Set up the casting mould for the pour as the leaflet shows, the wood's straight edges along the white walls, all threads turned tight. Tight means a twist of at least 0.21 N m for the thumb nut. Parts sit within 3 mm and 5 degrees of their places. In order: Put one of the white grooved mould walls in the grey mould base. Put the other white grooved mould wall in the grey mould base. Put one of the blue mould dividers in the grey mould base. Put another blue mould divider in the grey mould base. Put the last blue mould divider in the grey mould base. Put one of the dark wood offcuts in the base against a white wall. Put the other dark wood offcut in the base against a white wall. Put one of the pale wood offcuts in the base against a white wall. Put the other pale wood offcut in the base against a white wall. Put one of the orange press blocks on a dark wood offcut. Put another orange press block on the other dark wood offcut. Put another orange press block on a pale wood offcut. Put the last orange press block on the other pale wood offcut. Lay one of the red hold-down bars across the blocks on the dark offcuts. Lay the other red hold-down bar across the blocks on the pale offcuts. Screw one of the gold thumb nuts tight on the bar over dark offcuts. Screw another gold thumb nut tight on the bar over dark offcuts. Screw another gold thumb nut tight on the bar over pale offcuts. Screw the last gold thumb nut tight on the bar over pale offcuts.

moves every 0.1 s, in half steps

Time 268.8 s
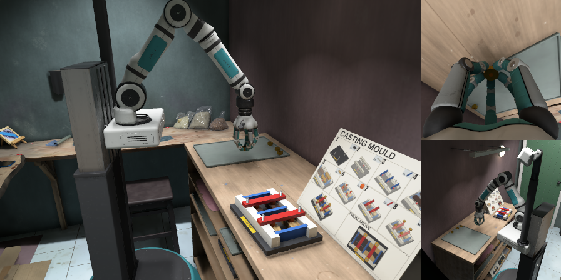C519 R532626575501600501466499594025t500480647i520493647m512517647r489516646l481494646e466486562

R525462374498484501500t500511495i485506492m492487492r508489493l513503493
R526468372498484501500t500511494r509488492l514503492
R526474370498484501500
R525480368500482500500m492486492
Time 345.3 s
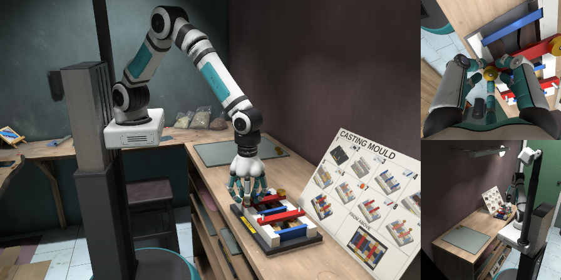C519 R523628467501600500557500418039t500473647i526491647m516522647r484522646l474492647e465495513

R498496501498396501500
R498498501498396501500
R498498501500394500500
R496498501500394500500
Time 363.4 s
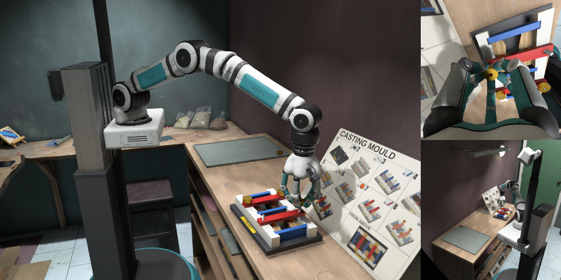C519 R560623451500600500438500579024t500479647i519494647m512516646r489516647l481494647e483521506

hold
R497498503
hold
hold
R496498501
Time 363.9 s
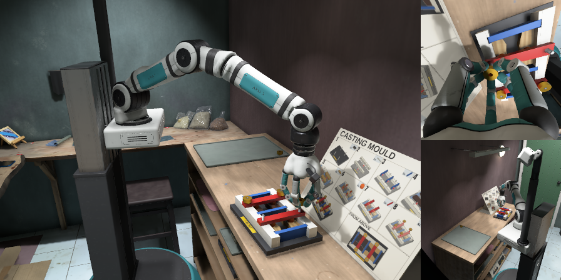C519 R560623452500600500438500579024t500479647i519494647m512516646r489516647l481494647e483521506

R496500501
R496502501
R496506501
R496508501
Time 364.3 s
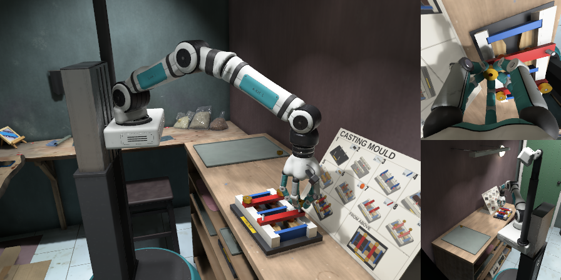C519 R560624452500600500438500579024t500479647i519494647m512516646r489516647l481494647e483521506

R499508503
R499506503
R499506503
R496506501
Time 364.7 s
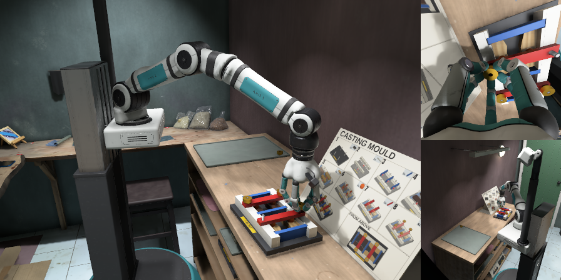C519 R560626452500600500438500579024t500479647i519494647m512516646r489516647l481494647e483522506

R496506501
R498504501
Rm491489492r507484491
hold
hold
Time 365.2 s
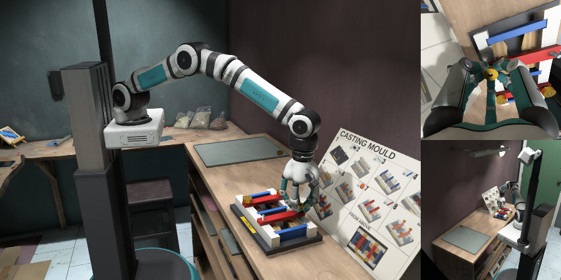C519 R560627452500600500438500579024t500479647i519494647m512515646r489516647l481494647e483523506

R497500503500544500500
R497500503500588500500
R499502503502604499500
R496502501502606499500
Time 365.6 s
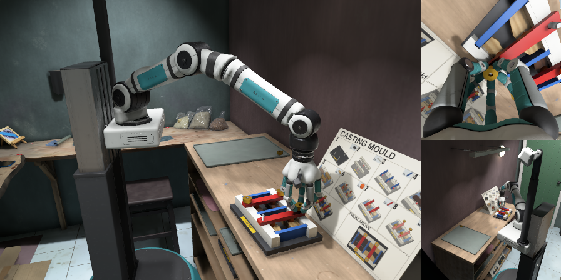C519 R560627452500600500486500599024t500479647i519493647m512515646r489516647l481494647e483523506

R496500501500606500500
R499500503500606500500
R499502503500606500500
R496502501502606499500
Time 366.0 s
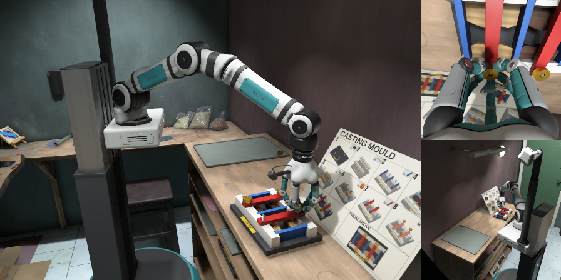C519 R560627452501600499553500585024t500479647i519493647m511515646r489516647l481494647e483523506

R496500501502606499500
R496500501503606501500
R497502503503606501500
R497500503500606500500
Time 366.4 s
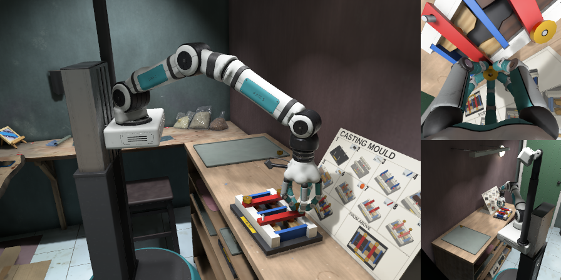C519 R560627452500600500598500520024t500479647i519494647m511515646r489516647l481494647e483523506

R497500503500604500500
R497502503502604499500
R496500501502606499500
R497500503500606500500
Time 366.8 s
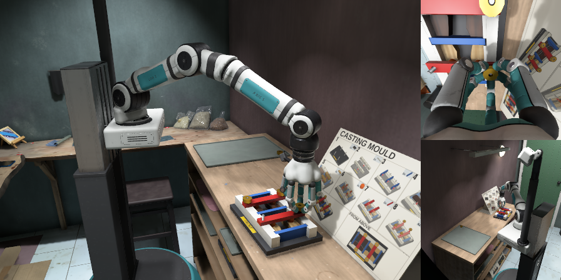C519 R560627452500600500577500436024t500479647i519494647m511516646r489516647l481494647e483523505

R497502503500604500500
R497500503501604497500
R497500503501606497500
R497502503500606500500
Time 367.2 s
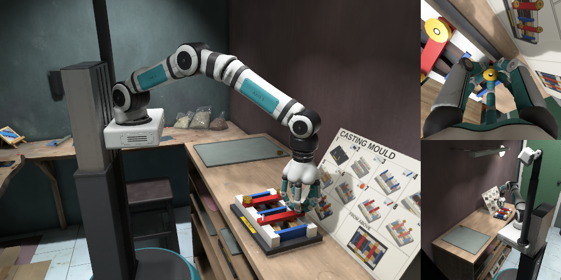C519 R560627452500600500507500400024t500480647i519494647m511516646r489516647l481494647e483523505

R497500503500604500500
R497500503500604500500
R497502503502606499500
R497500503499606498500
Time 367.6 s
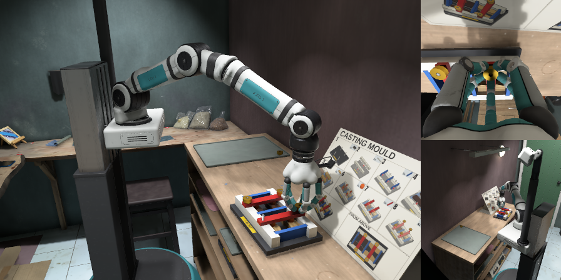C519 R560627452500600500434500425024t500480647i519494647m512516646r489516647l481494647e483523505

R497500503500604500500
R497502503500604500500
R497500503500606500500
R497500503500606500500t500512493i484503492m491490493
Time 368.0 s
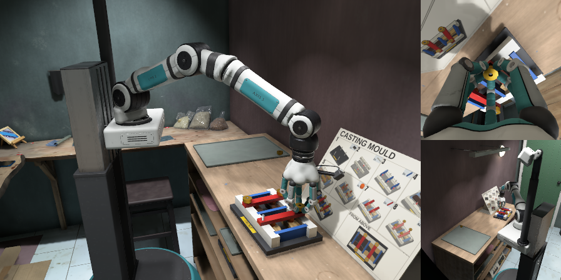C519 R560627452500600500400500496024t500479647i519494647m512515646r489516647l481494647e483523505

R499502503500584500500t500507497i491502496m495494497r504491496l510503495
R499500503500544500500t500501500i499500500m499499500r500499500l501500500
R497500503500514500500t500499500i501500500m501500500r499500500l499500500
Rm500500499r499500500
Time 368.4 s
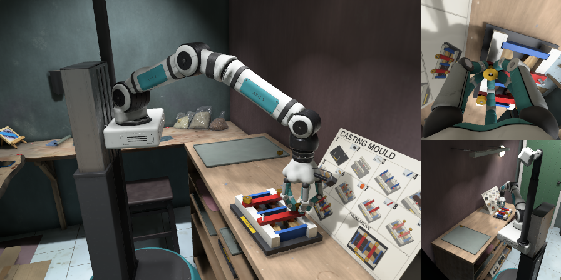C519 R560627452500600500406500535027t500478647i521493647m513516647r488517647l480493648e483523505

Rt500499499i500500499m500501499r499500499l499500499
Ri501500500r499501500
R498500501t500496500i504499500m502504500r497504500l496499500
Rt500494500i505498500m503506501r496505500l493498500
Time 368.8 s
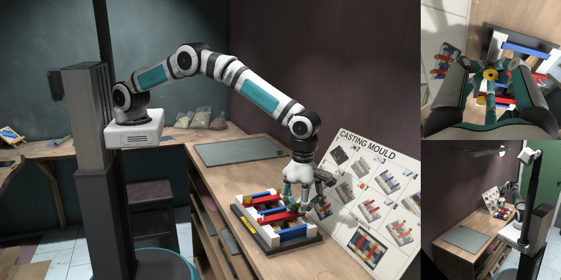C519 R560628452500600500406500535030t500476647i522493647m513518646r487518647l478493647e483523505

Rt500496500m503505501l495499500
Rt500499500i502499500m501502501l498499500
R499496503499468498500
R499498503500424500500
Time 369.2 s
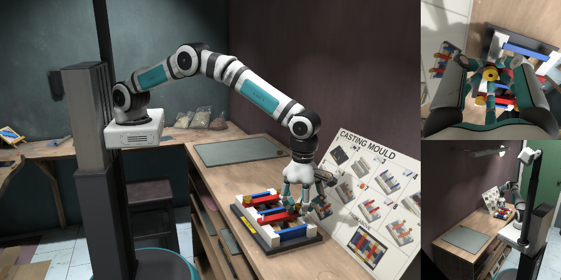C519 R560628452500600500403500526039t500473647i526491647m516522647r484522647l474491647e483523505

R498498501498402501500
R498498501500396500500
R499496503500396500500
R496498501500396500500
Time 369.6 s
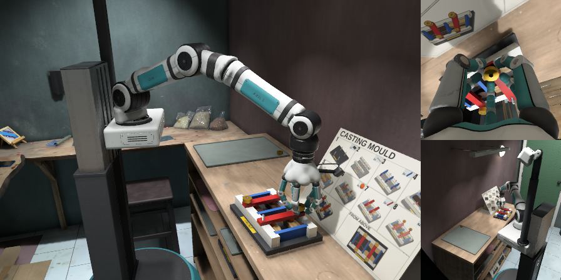C519 R560628452500600500413500451039t500473647i526491647m516522647r484522647l474491647e484523505

R496498501500394500500
R498496501500394500500
R499496503499396498500
R499498503500396500500
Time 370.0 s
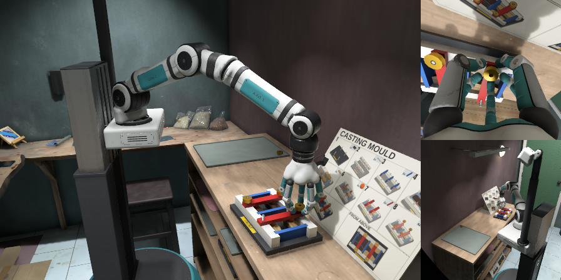C519 R560628452500600500465500406039t500473647i526491647m516522647r484522647l474491647e483523506

R498498501500396500500
R498498501500396500500
R498498501500394500500
R499498503500394500500
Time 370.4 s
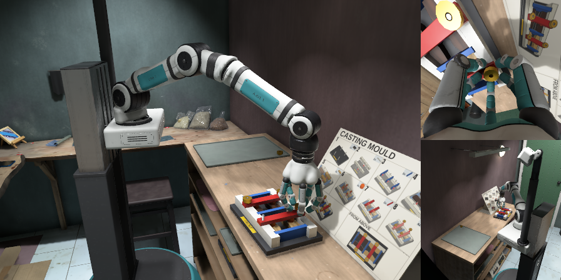C519 R560628452500600500552500415039t500473647i526491647m516522647r484522647l474491647e483523505

R499498503500396500500
R496496501498396501500
R496496501497396499500
R499498503500396500500
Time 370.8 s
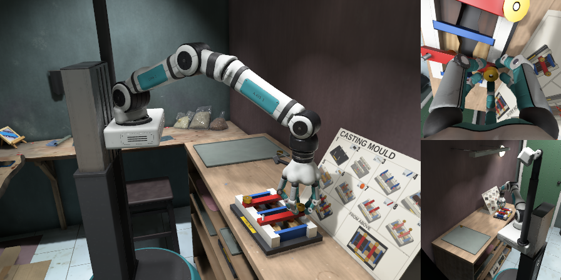C519 R560628452500600500595500468039t500473647i526491647m516522647r484522647l474491647e483523506

R498498501500394500500
R498498501500394500500
R498496501500396500500
R499498503498396501500
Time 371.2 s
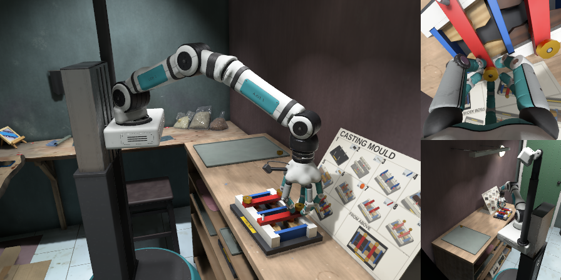C519 R560628452500600500589500546039t500473647i526491647m516522647r484522647l474491647e483523505

R497498503498396501500
R497498503500396500500
R498496501500394500500
R498496501500394500500
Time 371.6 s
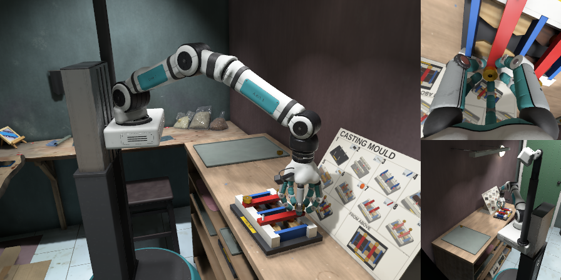C519 R560628452500600500519500598039t500473647i526491647m516522647r484522647l474491647e484523505

R498498501500396500500
R498498501499396498500
R498498501499406498500t500502500i497501500m498497500r502498500l503501500
R496496501500442500500t500505500i494502500m497495500r504495500l505502500
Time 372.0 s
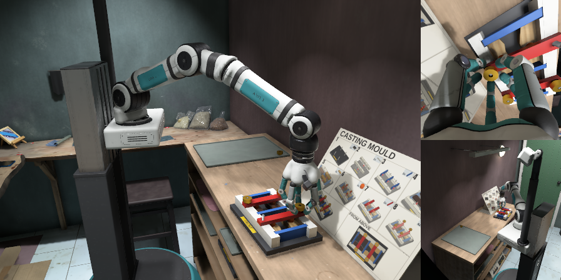C519 R560628452500600500446500584038t500473647i526491647m515521647r484522647l475491647e483523505

R497498503500480500500t500505500m497495500l506502500
R499498503500496500500t500505500i494502500m496495500r504495500l506502500
Ri494502499m496495499r504495499l506502499
Rt500500499i499501499m499499499r504495499l502501499
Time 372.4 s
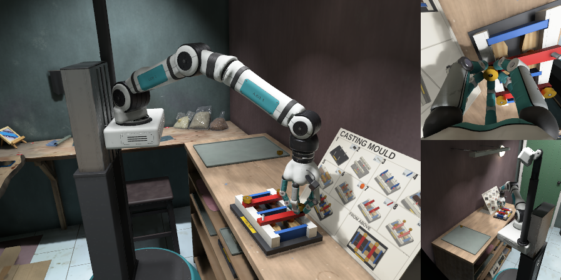C519 R560628452500600500438500578027t500478647i520493648m512517648r488517648l480493648e483523505

Rt500504498i494502497m496495497r503495497l506502497
R498498501500510500500t500508496i488504494m493490494r506491494l511504494
R498498501500550500500t500512495i483505491m490486491r509487491l516505491
R498496501499588498500i483505491l516505491
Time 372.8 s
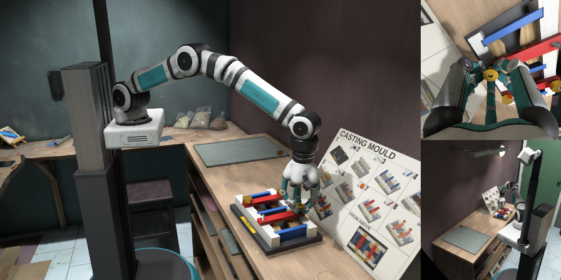C519 R560628452500600500460500592024t500479646i519494647m512515647r489516647l481494647e484524505

R498496501499602498500t500511495m490487491
R498496501500604500500
R498496501500604500500
R496496501500606500500
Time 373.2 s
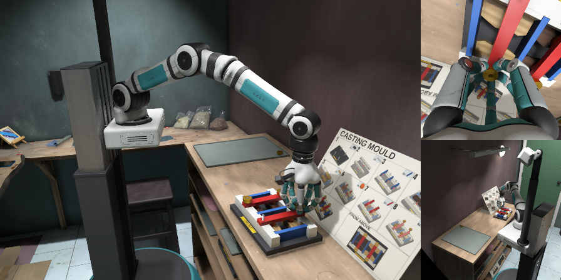C519 R560628452500600500537500593024t500479646i519494647m511516647r489516647l481494647e483523506

R496496501500606500500
R496496501500604500500
R496496501500604500500
R496496501502606499500
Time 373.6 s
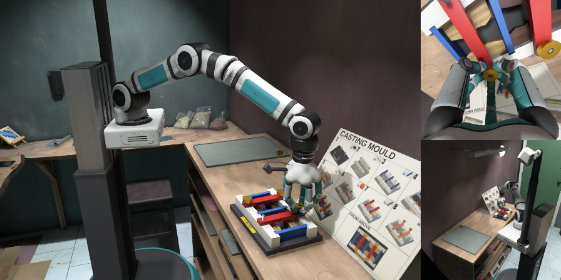C519 R560628452500600500593500538024t500479646i519494647m511516647r489516647l481494647e484523506

R496496501502606499500
R496496501500604500500r508486491
R497496503500604500500
R497496503500606500500
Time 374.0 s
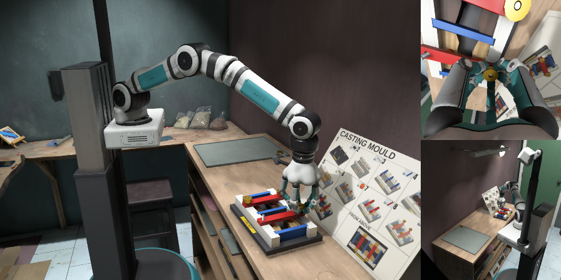C519 R560628452500600500592500460024t500479646i519494647m511516647r489516647l481494647e484523505

R497496503500606500500
R497496503500604500500
R497496503502604499500
R497496503502604499500
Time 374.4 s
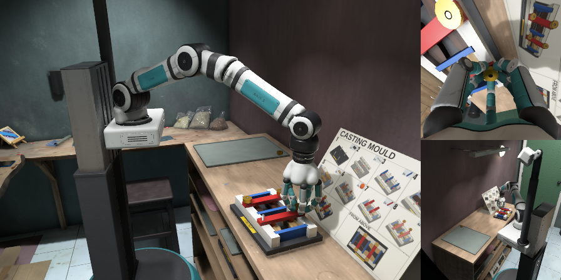C519 R560628452500600500544500410024t500479646i519494647m511516647r489516647l481494647e484524505

R497496503500606500500
R497496503500606500500
R497496503499604498500
R497496503500604500500
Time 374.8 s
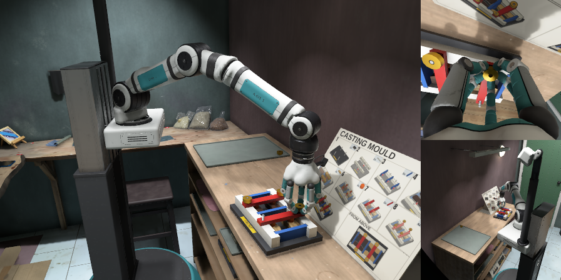C519 R560628452500600500467500406024t500479646i519494647m511516647r489516646l481494647e483523505

R497496503500606500500
R497496503500606500500
R497496503500604500500
R499496503500604500500
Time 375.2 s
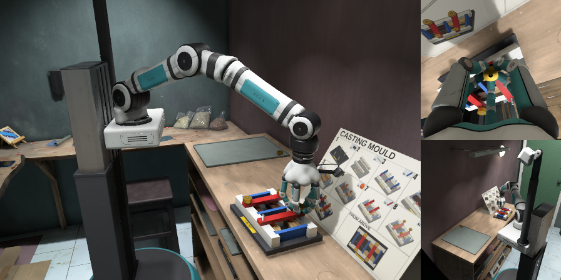C519 R560628452500600500405500468024t500479646i519494647m511516647r489516646l481494647e483523505

R499496503499604498500
R499494503499606498500
R499494503500582500500t500506497i491502496m495493496r504493496l508502496
R499496503500540500500t500501500i499500500m500499500r500500501l501500500
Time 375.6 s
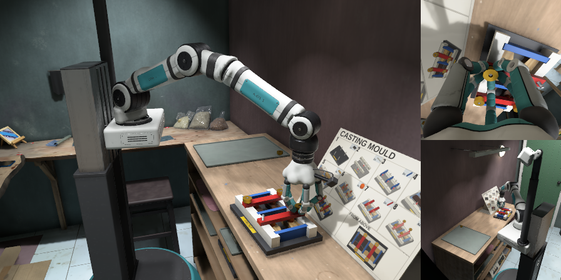C519 R560628452500600500404500530025t500479646i519494647m511516647r489516647l481494647e483523505

R499496503500512500500t500499500i501500500m500501500r500501500l499500500
hold
Rt500499499i500500499m500500499r499500499l499500499
Ri500500499m500500499r499500499
Rt500495500i504498499m503504499r496504499l495498500
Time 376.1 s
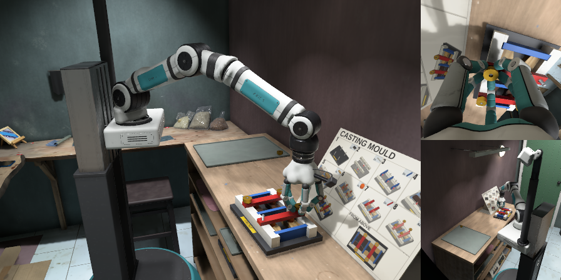C519 R560628452500600500406500535029t500477646i522493647m513518647r487518647l479493646e484523505

R496496501500494500500i506498499m504506499
R496496501500460500500t500497500i505498500m503505500r497503500
R498498501500420500500i502499500m501502500
R499498503500400500500
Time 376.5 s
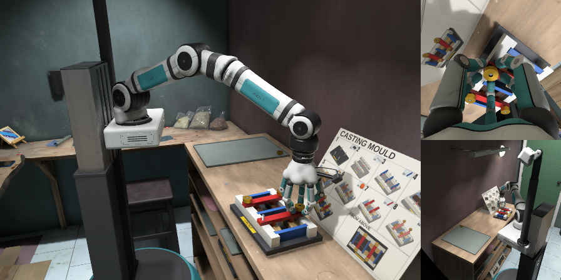C519 R560628452500600500400500495039t500473646i526491646m516522646r484522646l474492647e484523505

R499498503500396500500
R498496501499394498500
R496498501500394500500
R496498501500396500500
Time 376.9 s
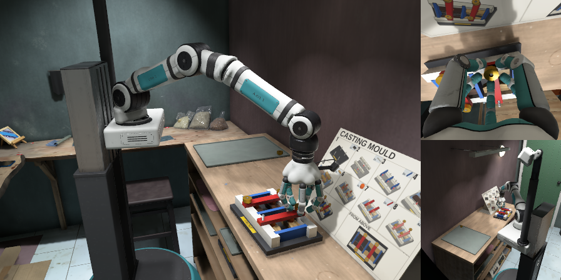C519 R560628452500600500435500424038t500473646i526491646m516522646r484522646l474492647e483523505

R499498503500396500500
R498496501500396500500
R498496501500396500500
R498498501500394500500
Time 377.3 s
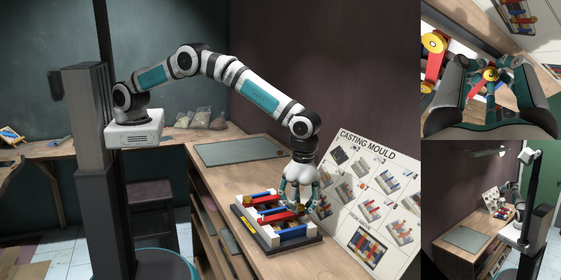C519 R560628452500600500508500400038t500473646i526491646m516522646r484522646l474492647e483523505

R499498503500394500500
R499498503499396498500
R496498501499396498500
R496496501498396501500
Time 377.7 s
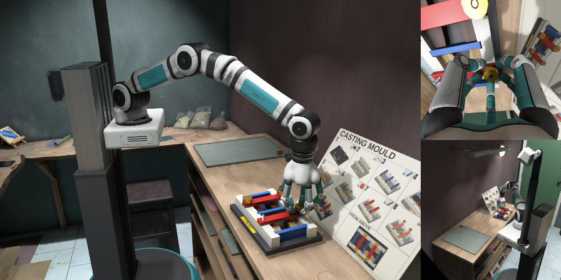C519 R560628452500600500577500437038t500473646i526491646m516522646r484522646l474492647e483523505

R498496501498396501500
R499498503500394500500
R498498501500394500500
R498496501500396500500
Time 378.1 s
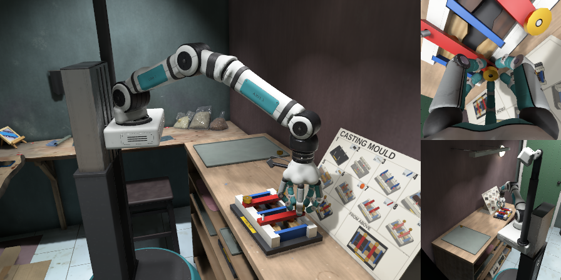C519 R560628452500600500599500512038t500473646i526491646m516522646r484522646l474492647e483523505

R498498501498396501500
R499498503498396501500
R497498503500396500500
R496498501500394500500
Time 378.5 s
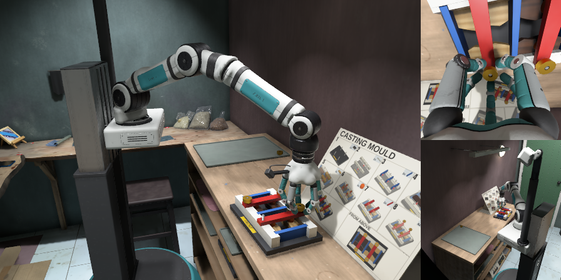C519 R560628452500600500569500573038t500473646i526491646m516522646r484522646l474492647e484523505

R498498501500394500500
R499496503500396500500
R499496503499396498500
R498496501499396498500
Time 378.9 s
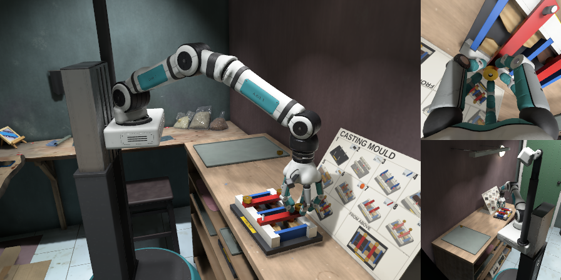C519 R560628452500600500485500599038t500473646i526491646m516522646r484522646l474492647e483523505

R496498501498396501500
R498498501498410501500t500502500i498501500m499498500r501499500l503501499
R499498503500450500500t500504500i496502500m497496500r502497500l505502499
Rt500504500i496501500l505502500
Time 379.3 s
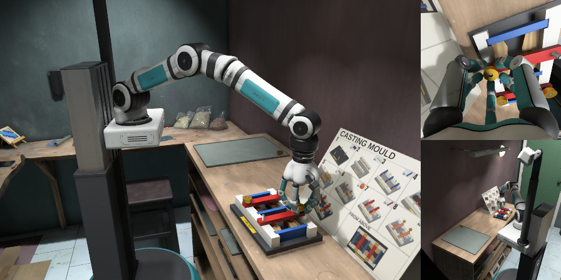C519 R560628452500600500439500579035t500475646i525492647m515521646r485521646l476492646e484523505

R496498501500498500500t500504500i495501500m497496500r503497500l504501500
Rt500504500i495501500m497496500r503497500l504501500
Rt500499500i495502500m497496500r503497500l505501500
Rt500499500i498501500m497496500r502496500l500499500
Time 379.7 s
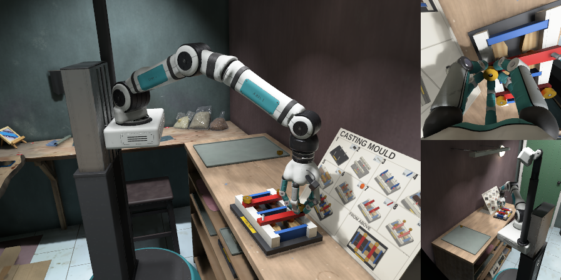C519 R560628452500600500438500578028t500477647i520493647m512517647r488518647l480493647e484523505

R499498503500518500500t500503499i497501498m498498498r501498499l503501498
R498498501500558500500t500508497i491503495m495493495r505493496l509503495
R498498501499590498500t500512495i486505492m491489492r508489492l515505492
R498498501499604498500
